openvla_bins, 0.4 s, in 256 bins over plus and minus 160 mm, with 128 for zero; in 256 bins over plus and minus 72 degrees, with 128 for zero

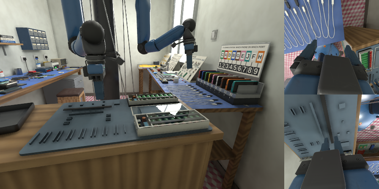R -165 3 511, 0 94 34, -19 -33 93, 20. L 288 -174 791, 11 96 25, -33 27 -91, 94. Base. Camera 1102, 1 -94 -33

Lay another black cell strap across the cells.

106 136 123 128 128 128 54 128 128 128 128 128 128 255 128 128 128
